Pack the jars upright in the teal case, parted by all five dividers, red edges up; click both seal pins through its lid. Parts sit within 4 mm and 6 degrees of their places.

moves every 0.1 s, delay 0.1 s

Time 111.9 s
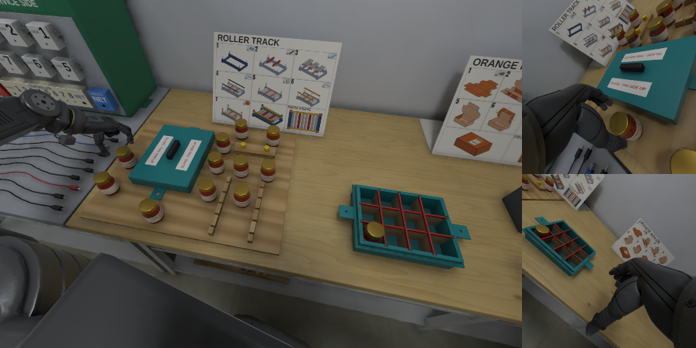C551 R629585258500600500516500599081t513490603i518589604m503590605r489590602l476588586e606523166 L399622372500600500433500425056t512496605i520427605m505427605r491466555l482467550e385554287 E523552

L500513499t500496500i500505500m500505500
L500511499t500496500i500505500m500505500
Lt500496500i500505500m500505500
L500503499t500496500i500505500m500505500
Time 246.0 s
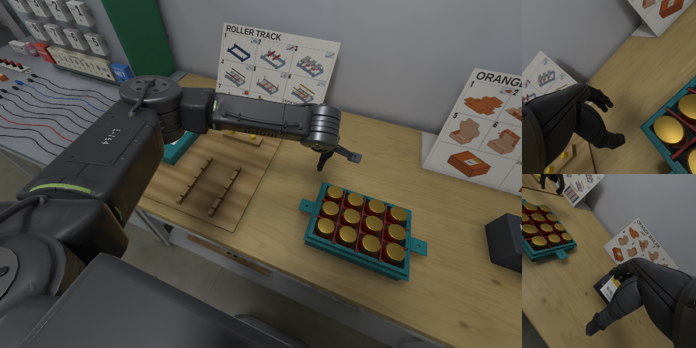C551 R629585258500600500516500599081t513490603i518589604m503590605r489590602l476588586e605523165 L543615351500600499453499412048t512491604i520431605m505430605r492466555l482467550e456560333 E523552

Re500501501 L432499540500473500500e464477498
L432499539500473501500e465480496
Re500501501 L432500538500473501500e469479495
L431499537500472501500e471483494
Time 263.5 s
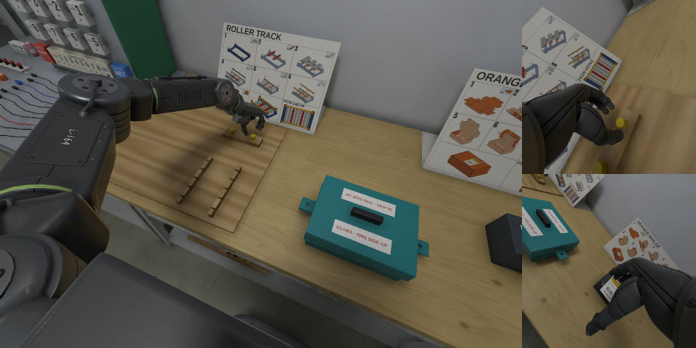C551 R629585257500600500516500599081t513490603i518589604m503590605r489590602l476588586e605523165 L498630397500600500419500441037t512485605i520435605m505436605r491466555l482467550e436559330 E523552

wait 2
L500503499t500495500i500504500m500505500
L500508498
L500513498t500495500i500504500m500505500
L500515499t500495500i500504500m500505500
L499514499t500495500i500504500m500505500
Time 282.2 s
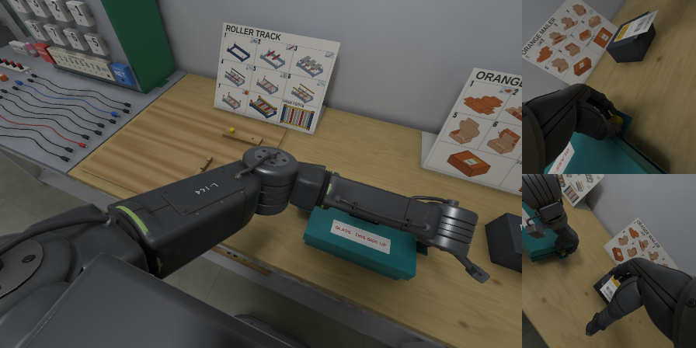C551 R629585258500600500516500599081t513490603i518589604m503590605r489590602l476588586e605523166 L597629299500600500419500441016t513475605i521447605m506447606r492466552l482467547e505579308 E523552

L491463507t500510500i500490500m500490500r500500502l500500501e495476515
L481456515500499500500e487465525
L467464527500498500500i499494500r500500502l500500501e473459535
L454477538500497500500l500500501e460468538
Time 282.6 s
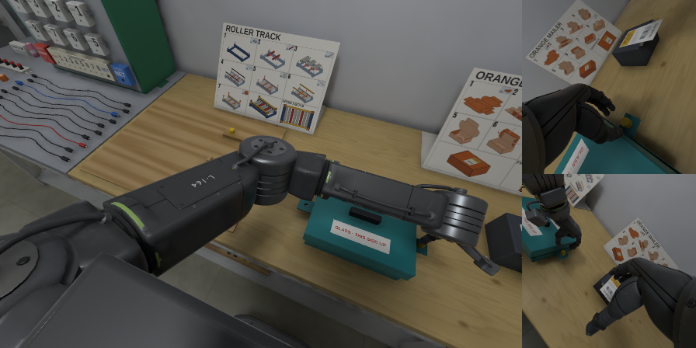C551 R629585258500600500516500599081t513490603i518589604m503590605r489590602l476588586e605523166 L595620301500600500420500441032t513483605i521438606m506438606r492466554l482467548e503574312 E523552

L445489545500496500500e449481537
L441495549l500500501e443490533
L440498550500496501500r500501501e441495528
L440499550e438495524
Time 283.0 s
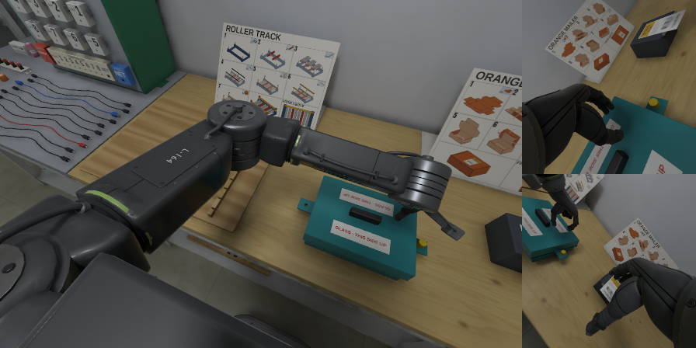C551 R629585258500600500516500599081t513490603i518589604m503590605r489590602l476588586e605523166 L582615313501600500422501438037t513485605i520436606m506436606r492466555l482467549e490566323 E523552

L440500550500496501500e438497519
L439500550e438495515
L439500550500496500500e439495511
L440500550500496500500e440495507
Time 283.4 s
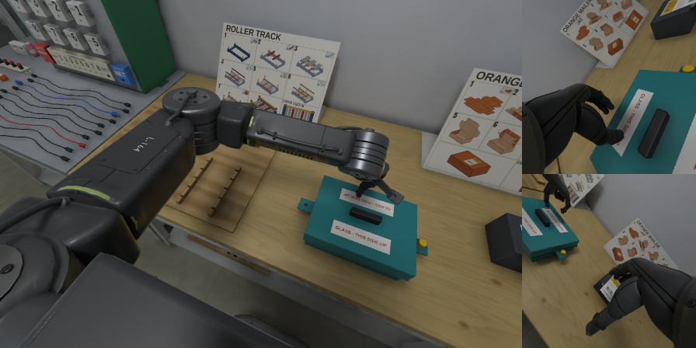C551 R629585258500600500516500599081t513490603i518589604m503590605r489590602l476588586e605523166 L564615329500600500424500435037t513486605i520436606m506436606r492467556l482467550e471565330 E523552

L440500550500496500500e442501502
L440499551500496500500e445499499
L440499550500496501500
L440499550500496500500
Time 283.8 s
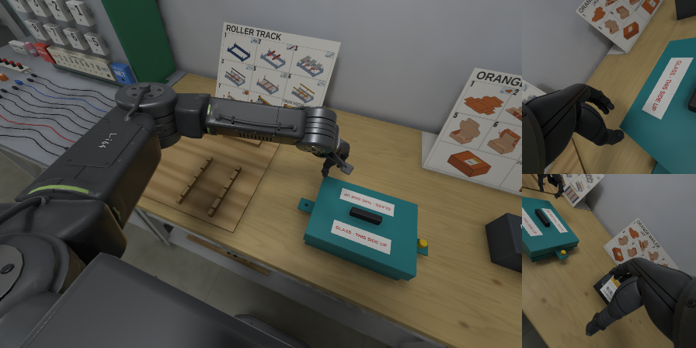C551 R629585258500600500516500599081t513490603i518589604m503590605r489590602l476588586e605523165 L547615345500600500426500432037t513486605i520436606m506436606r492467556l482467550e453564332 E523552

L440499550500496500500
L440500550
L440500551500497500500
L440499551500496500500e465492490
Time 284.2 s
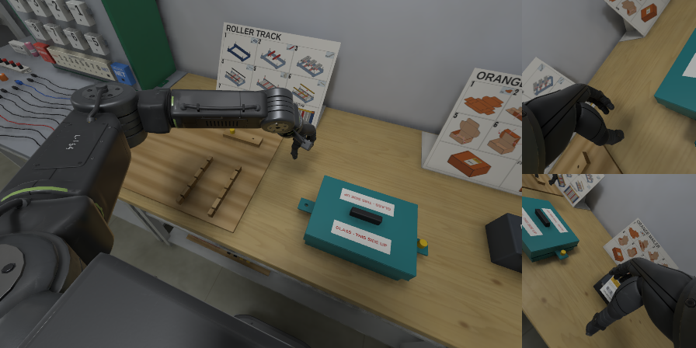C551 R629585258500600500516500599081t513490603i518589604m503590605r489590602l476588586e605523165 L529615360500600500429500430037t513486605i520436606m506436606r492467556l482467550e438563330 E523552

L440499551500496500500
L440499550501496500500
L440499550501496500500
L440499550501496500500
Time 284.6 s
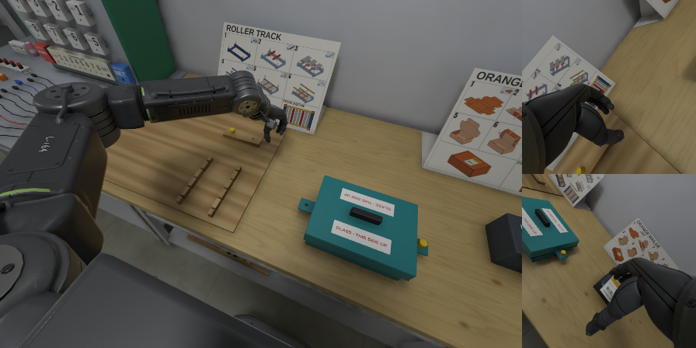C551 R629585258500600500516500599081t513490603i518589604m503590605r489590602l476588586e605523165 L512615376500600499432500427037t513486605i520436606m506436606r492467556l482467550e428561327 E523552

L440500550500496501500
L441501550500496501500
L442505549501496500500
L446513545501497500500e505504502
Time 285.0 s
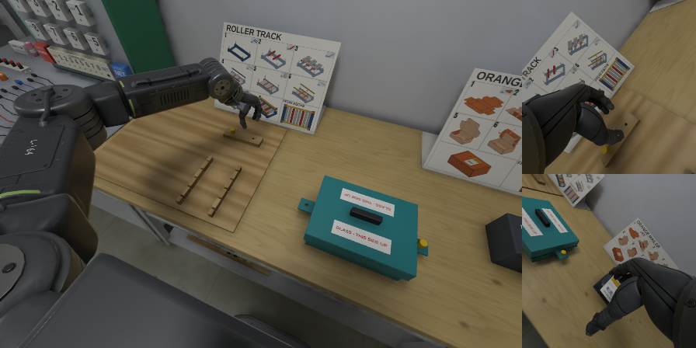C551 R629585258500600500516500599081t513490603i518589604m503590605r489590602l476588586e605523165 L494615392500600499435499424037t513486605i520436606m506436606r492467556l482467550e424561325 E523552

L458527534501497500500e509512502
L473537522e512515502
L486539511
L494533504
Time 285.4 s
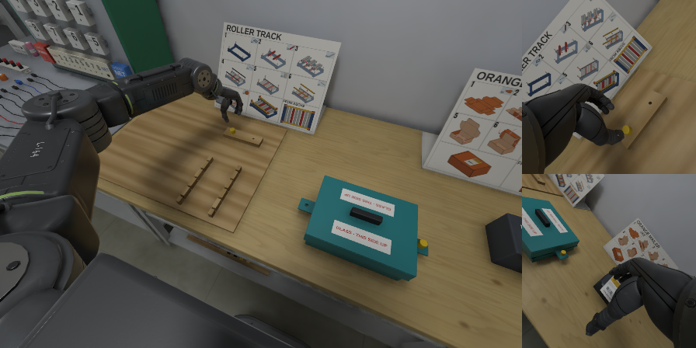C551 R629585258500600500516500599081t513490603i518589604m503590605r489590602l476588586e606523165 L480621404501600499437500422037t513486605i520436606m506436606r492467556l482467550e425563326 E523552

L498521500
hold
hold
hold
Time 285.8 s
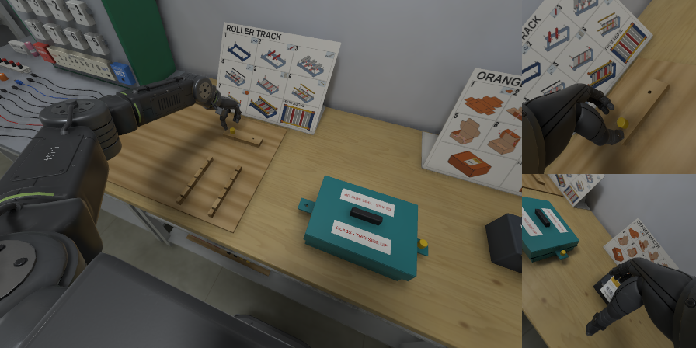C551 R629585257500600500516500599081t513490603i518589604m503590605r489590602l476588586e605523165 L479629405500600500437500422037t513486605i520436606m506436606r492467556l482467550e427567326 E523552

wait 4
L500499499
hold
hold
L501504499t500494500i500506500m500506500
L501508498
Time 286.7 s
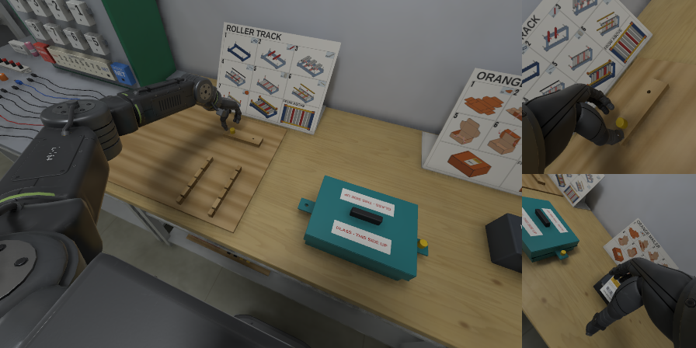C551 R629585258500600500516500599081t513490603i518589604m503590605r489590602l476588586e605523165 L479630405500600500437500422037t513486605i520436606m506436606r492467556l482467550e428567326 E523552

L501513498i500506500m500506500
L500514499t499495500i500506500m500506500
L500514499t499495500i500506500m500506500
L500511499t500495500i500506500m500506500
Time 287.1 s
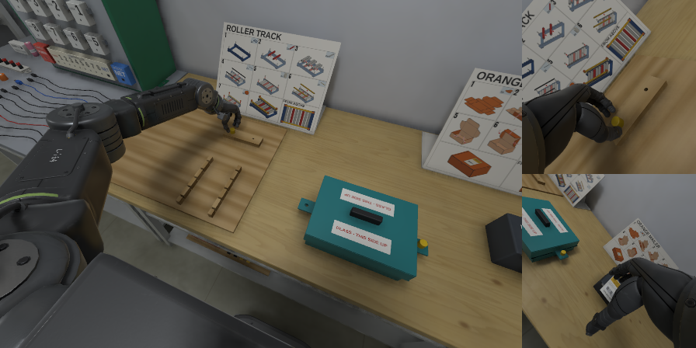C551 R629585258500600500516500599081t513490603i518589604m503590605r489590602l476588586e605523165 L480633405500600500437500422023t513479605i520444606m506444606r492467556l482467550e429569326 E523552

L500507499t500495500i500506500m500506500
Lt500495500i500506500m500506500
Li500506500
Lt500497499i500502499m499502499
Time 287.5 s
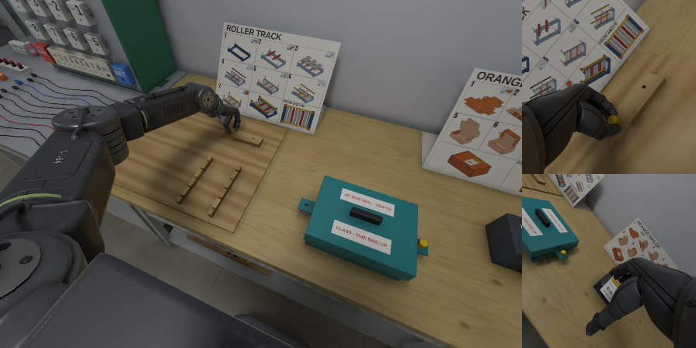C551 R629585258500600500516500599081t513490603i518589604m503590605r489590602l476588586e605523165 L480636405500600500437500422013t513475605i520450606m506449606r492467556l482467550e430570326 E523552

Lt501491497i499504498m499505497r500500499
Lt501486495i499506497m499507496r500500497l501500498
Lt502483494i499508497m500509496
L499498499
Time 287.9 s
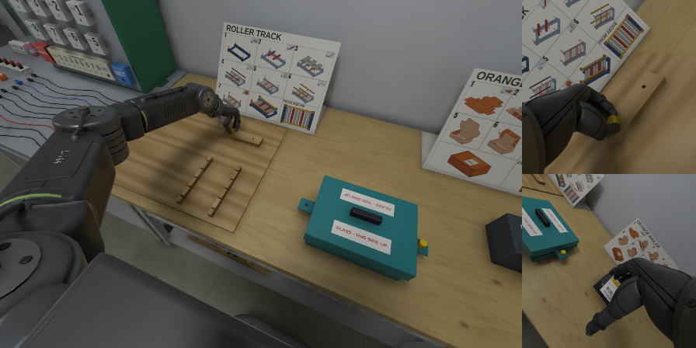C551 R629585258500600500516500599081t513490603i518589604m503590605r489590602l476588586e605523165 L480636405500600500437500422010t513474604i520451605m505450605r492467554l482467549e430570326 E523552

L499488499t501484495r500500498l500500498
L499475499r500500498
L500457499r500500498l500500498
L504445496
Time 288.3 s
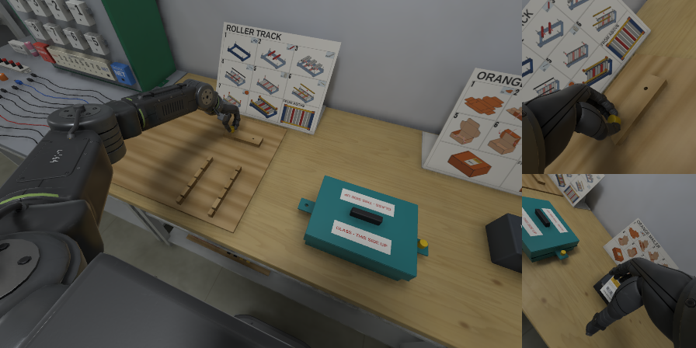C551 R629585257500600500516500599081t513490603i518589604m503590605r489590602l476588586e605523165 L480632405500600500437500422010t513473604i521451605m506450606r492467552l482467547e429569325 E523552

L516445487r500500498l501499498e488473500
L530453476500499500500
L544469465500498500500
L553483458500497500500r500499498l500500498
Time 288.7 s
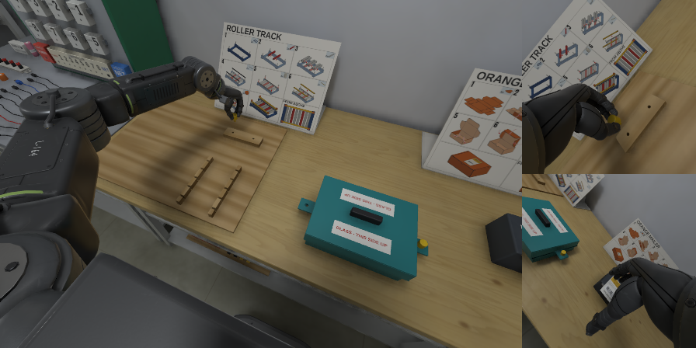C551 R629585258500600500516500599081t513490603i518589604m503590605r489590602l476588586e606523165 L485617401500600500438500422010t513473604i521452605m506450606r492467550l483466545e425562326 E523552

L556493452499497500500
L556497448499496500500
L554499444499496499500e513499506
L552499442500495499500r499499499l500499500
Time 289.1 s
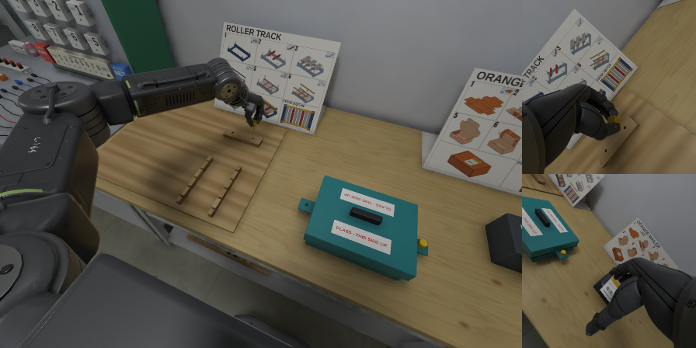C551 R629585258500600500516500599081t513490603i518589604m503590605r489590602l476588586e605523165 L501614387499600500440500420010t513473604i521452605m506450606r492466548l482466543e425560326 E523552

L548499439500494499500
L545499437500494500500
L541499434500493500500
L538499432499493500500
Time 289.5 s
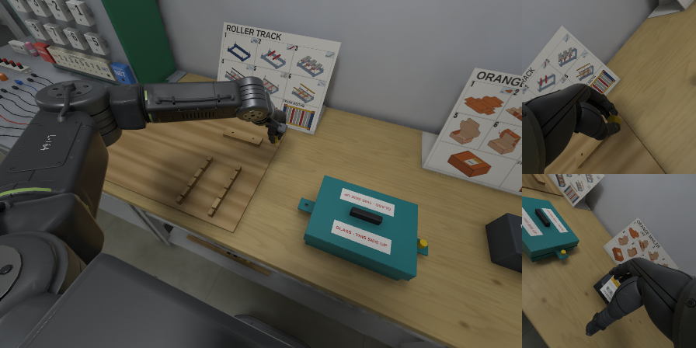C551 R629585258500600500516500599081t513490603i518589604m503590605r489590602l476588586e605523165 L516614369499600500445500416010t513473604i521452605m506450606r491465547l482465543e430560328 E523552

L534499430499492499500e529501508
L532499429499492499500e536490510
L530500429500492499500e542477512
L528503431500493500500e552472511
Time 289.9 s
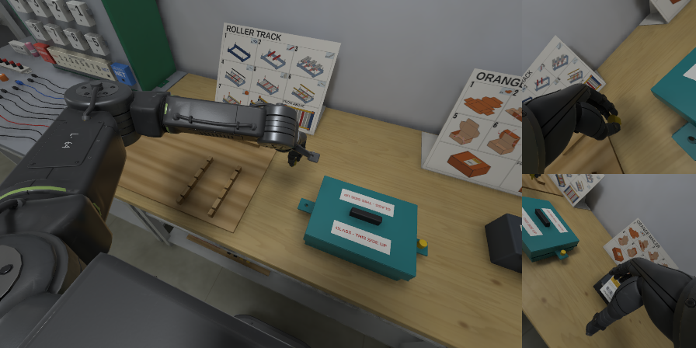C551 R629585258500600500516500599081t513490603i518589604m503590605r489590602l476588586e605523166 L527614347500600500452500412010t513473604i521452605m506450606r491465547l482465543e438562330 E523552

L523513442500494500500e552475508
L517523456499495501500e547480505
L509528472e536487502
L504526485499498500500e527491500
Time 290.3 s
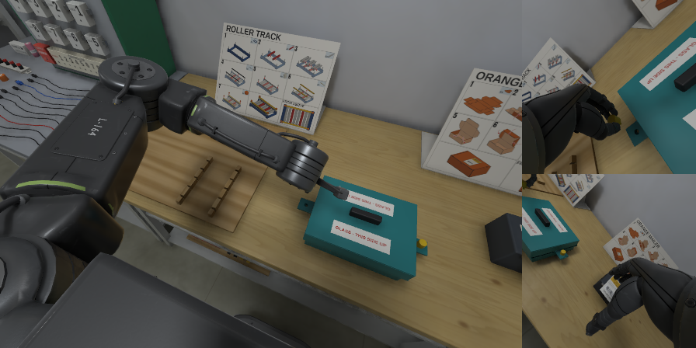C551 R629585258500600500516500599081t513490603i518589604m503590605r489590602l476588586e605523166 L534618330500600500458500409010t513473604i521452605m506450606r491465547l482465543e453554333 E523552

L500518494e515493500
Le507495500
hold
L499500499
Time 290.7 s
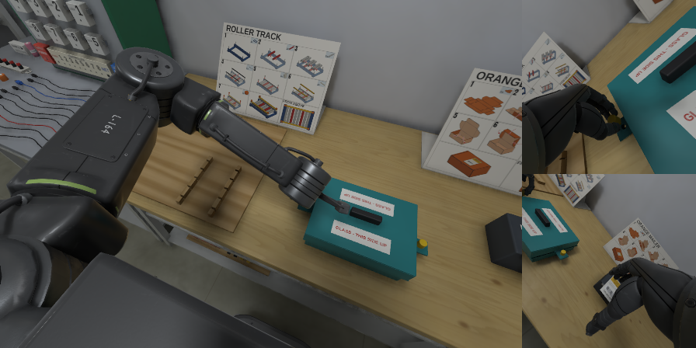C551 R629585258500600500516500599081t513490603i518589604m503590605r489590602l476588586e605523166 L534624328500600499459499409010t513473604i521452605m506450606r491465547l482465543e459551333 E523552

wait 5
L498500500
hold
hold
hold
hold
L499502500499500500500
L499506501e503498500
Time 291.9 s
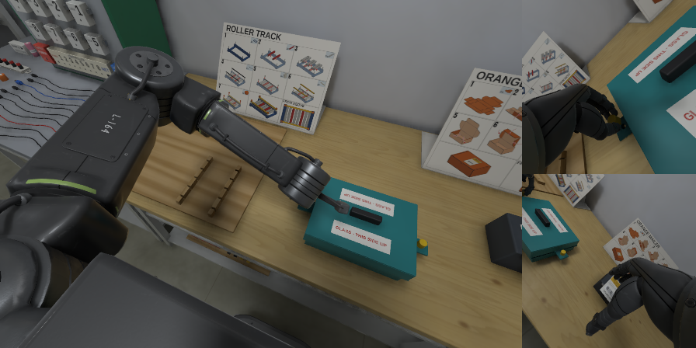C551 R629585258500600500516500599081t513490603i518589604m503590605r489590602l476588586e605523166 L534624328500600499459499409010t513473604i521452605m506450606r491465547l482465543e459551333 E523552

L499508501e505497500
L499509500499500500500e507496499
L499508500e505496500
L499507500e504500500
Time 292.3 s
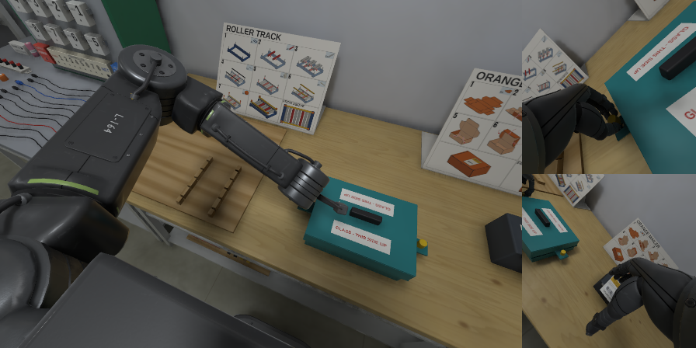C551 R629585258500600500516500599081t513490603i518589604m503590605r489590602l476588586e605523166 L534627328500600498459498409010t513473604i521452605m506450606r491465547l482465543e460551333 E523552

L499506500
L499507500
L498508500
L498509500
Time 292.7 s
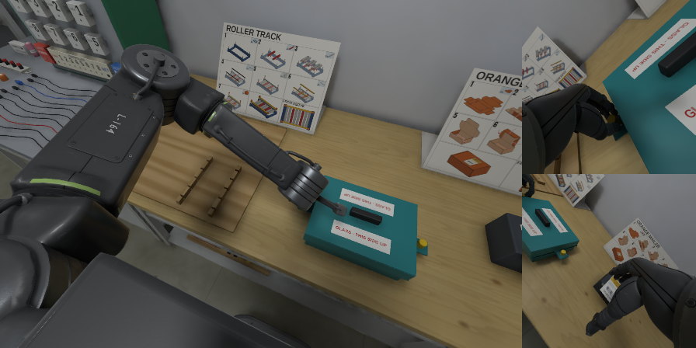C551 R629585258500600500516500599081t513490603i518589604m503590605r489590602l476588586e605523166 L535628328500600498459498409010t513473604i521452605m506450606r491465547l482465543e461551333 E523552

L498508500
hold
hold
hold
L499506500t503480492i497509496m499510495r500499499
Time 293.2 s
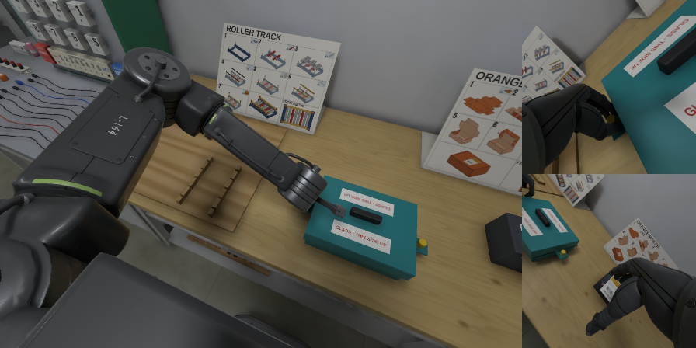C551 R629585258500600500516500599081t513490603i518589604m503590605r489590602l476588586e605523166 L535630329500600498459498409010t513473604i521452605m506450605r491465547l482465543e461552333 E523552

L499507500t503479492i497510496m499511495
L498508500
L498508500
L498508500
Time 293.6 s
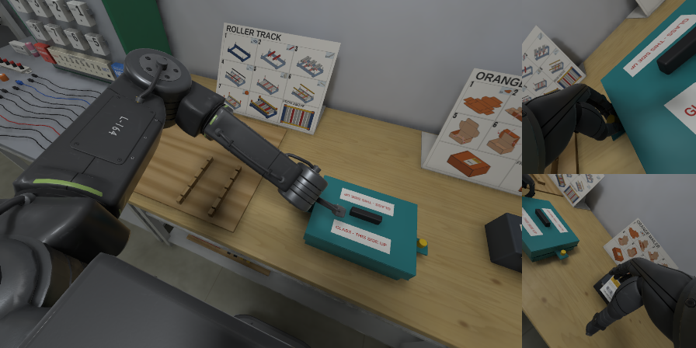C551 R629585258500600500516500599081t513490603i518589604m503590605r489590602l476588586e606523166 L535630329500600498459498409010t513474604i520452605m506451605r491464547l482465543e461552333 E523552

L498508500
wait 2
L498505499t501489497i499505499m499505498
L497502499t499500500i500501500m500501500
L497500498t500501500i500499500m500499500
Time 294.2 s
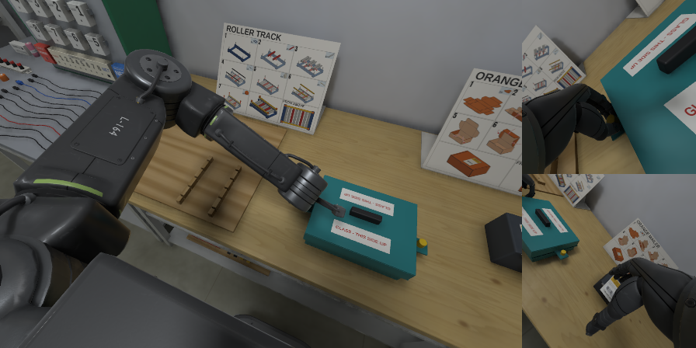C551 R629585258500600500516500599081t513490603i518589604m503590605r489590602l476588586e606523166 L535630329500600498459498409010t513474604i520452605m506450605r491464547l482465543e461552334 E523552

L497497498t500502500i500498500m500498500
Lt500501500i500498500m500498500
Lt500502500i500497500m500497500
Lt500505500i500492500m500493500r500500502l500501501
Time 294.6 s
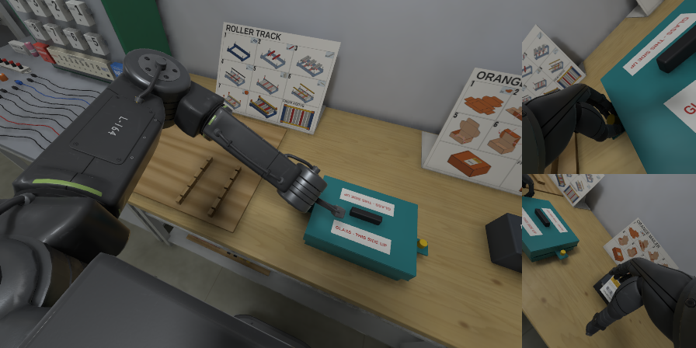C551 R629585258500600500516500599081t513490603i518589604m503590605r489590602l476588586e605523166 L534630328500600498459498409015t513476605i520449605m506448605r491464547l482465543e461552333 E523552

Lt499504500i500491499r500501503l500502505
Li500494500r500502506l500501504
Li500498500
Lr500500503l500500501
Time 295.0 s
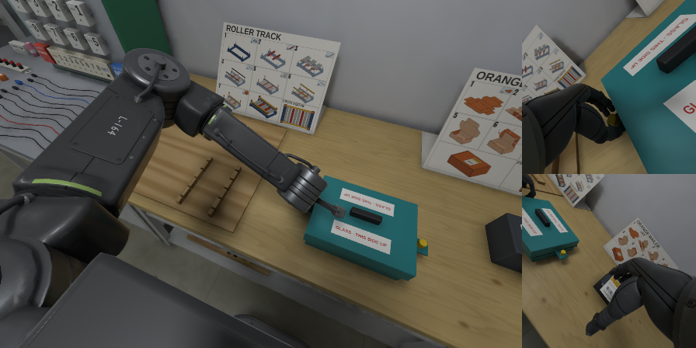C551 R629585258500600500516500599081t513490603i518589604m503590605r489590602l476588586e605523166 L534630328500600498459498409026t513480605i520441605m506442605r492466551l482467547e461552333 E523552

Lr500500503l500500501
L499498499r500500502l500500501
L499492500l500500501
L500485501r500500501l501500501
L502485508501500500500e500487500
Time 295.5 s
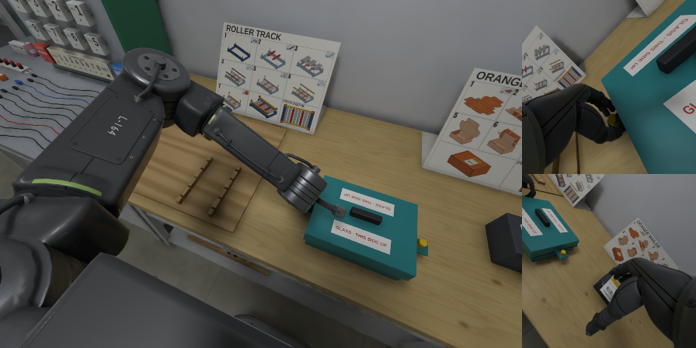C551 R629585258500600500516500599081t513490603i518589604m503590605r489590602l476588586e605523166 L534629328500600498459498409027t513481605i520441605m506442605r492466555l481466548e461552333 E523552

L505489513502500500500l501500501
L505497514
L504504511502500500500
L501508507l500501501
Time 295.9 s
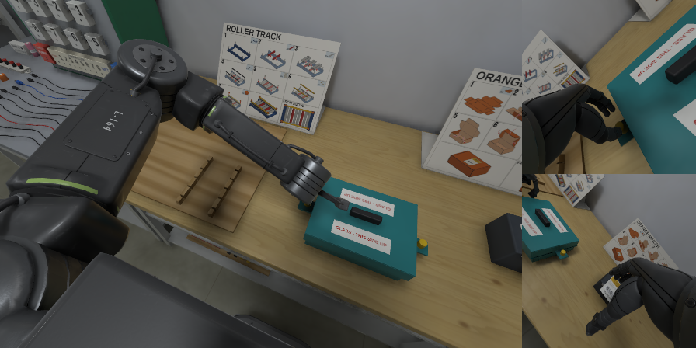C551 R629585258500600500516500599081t513490603i518589604m503590605r489590602l476588586e605523166 L536626331500600499459499409027t513481605i520441605m506442605r492466555l482467549e461549333 E523552

L500509503
L499509501t500499500
L499511501
L499512502t500498500
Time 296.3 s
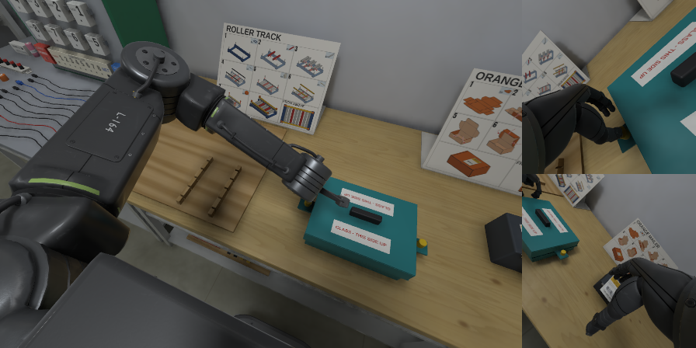C551 R629585258500600500516500599081t513490603i518589604m503590605r489590602l476588586e605523166 L536627333500600500459500409027t513481604i520441605m506442605r492466555l482467550e462550334 E523552

L499513503
L499514503
L498512502t501497500
L498514501
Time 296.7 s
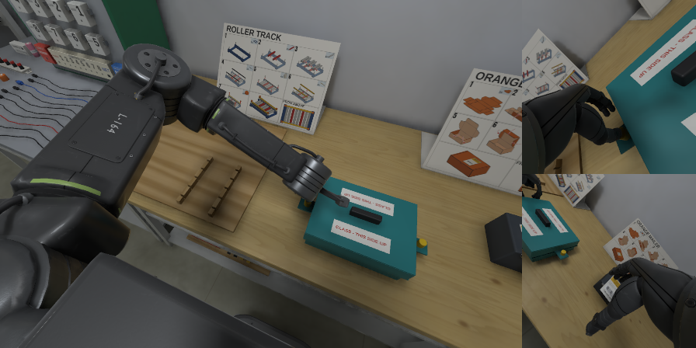C551 R629585258500600500516500599081t513490603i518589604m503590605r489590602l476588586e606523167 L537628333500600499459499409028t511482604i520441605m506442605r492466555l482468550e462550334 E523552

L498515502t502496500
Lt502496501
hold
Lt503496501
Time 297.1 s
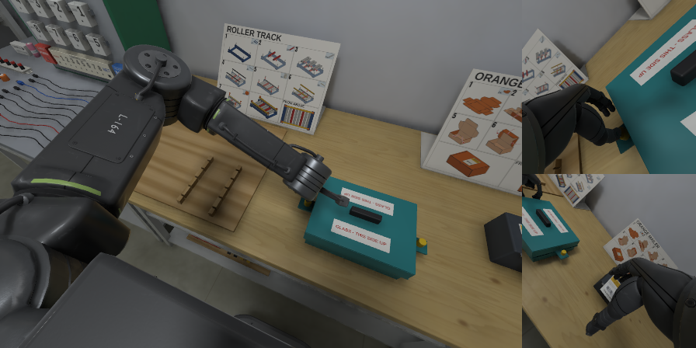C551 R629585258500600500516500599081t513490603i518589604m503590605r489590602l476588586e606523167 L537628334500600499459499409027t511481604i520441605m506442605r492466555l482468550e462551334 E523552

hold
Lt503495501
hold
Lt503495501
L498513501
L498510501t504495500
L498508500
L498505500
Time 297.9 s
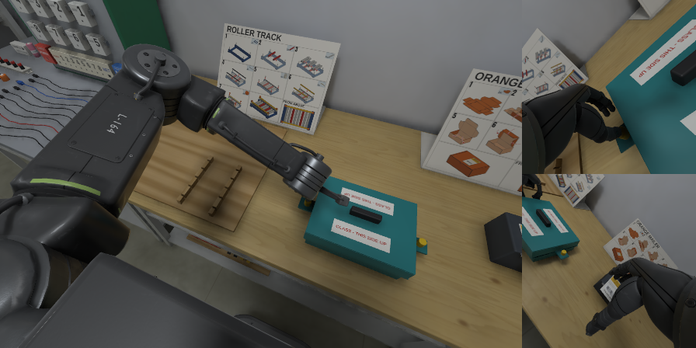C551 R629585258500600500516500599081t513490603i518589604m503590605r489590602l476588586e606523167 L537628334499600498459498409026t512480605i520441605m506442605r492466555l482468550e462551334 E523552

L498503499
L498500498
L496496494
L494494489e499495500
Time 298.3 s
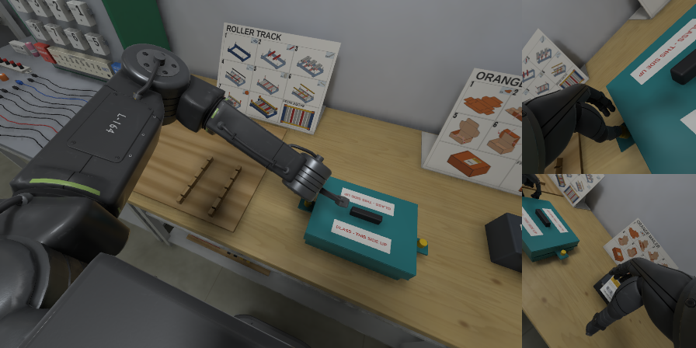C551 R629585258500600500516500599081t513490603i518589604m503590605r489590602l476588586e606523166 L536627333499600499459499409025t513479605i520441605m506442605r492466555l482468550e462550333 E523552

L493497486t502499499e500497500
L493502486t499503500e502501500
L495509490t498504500e502505500
L496513494t497503500
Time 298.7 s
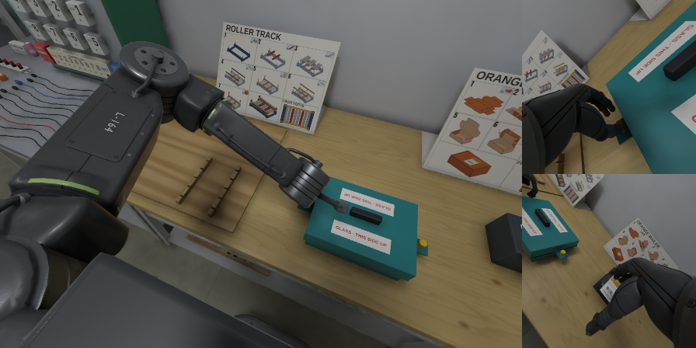C551 R629585258500600500516500599081t513490603i518589604m503590605r489590602l476588586e605523166 L535627329500600500459500409023t515477604i520441605m506442605r492466555l482468550e461550333 E523552

L498511497
L499507499t499501500
L499503499
hold
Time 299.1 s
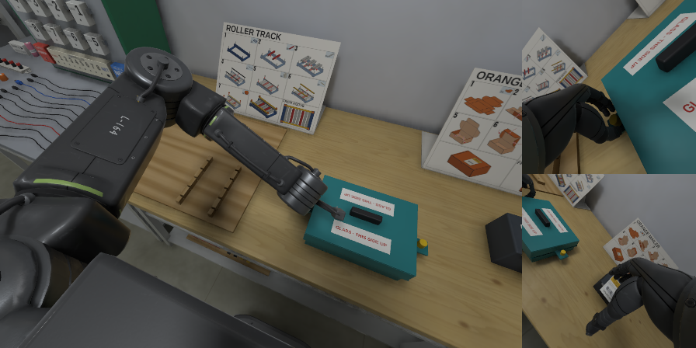C551 R629585258500600500516500599081t513490603i518589604m503590605r489590602l476588586e605523166 L534630328500600500459500409026t513480604i520441605m506442605r492466555l482468550e462552333 E523552

hold
Lt500497500i500502500m499503500
Lt500494500i500505500m499505500
hold
Lt500495500i500505500m500505500
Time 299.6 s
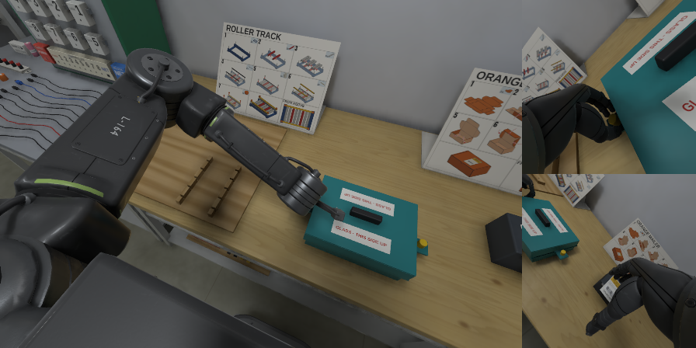C551 R629585258500600500516500599081t513490603i518589604m503590605r489590602l476588586e605523166 L534630328500600500459500409022t513478605i520443605m505444605r492466555l482468550e462552333 E523552

Lt500495500i500505500m500505500
Lt500495500i500505500m500505500
Lt500500499i500501500m500505500
Lt500496499i499502499m500501499
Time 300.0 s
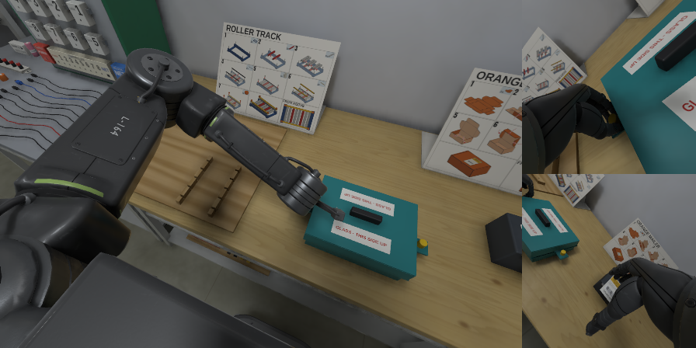C551 R629585258500600500516500599081t513490603i518589604m503590605r489590602l476588586e605523166 L534630328500600500459500409012t513473605i520448606m505449606r492466555l482468550e462552333 E523552

Lt501491497i499504498m500502498r500500499l500499499
Lt501487496i499506498m500503497r500500497l501500498
Lt501490497i499504499m500503498
Ll501500498
Li499505499r500500498l501500498
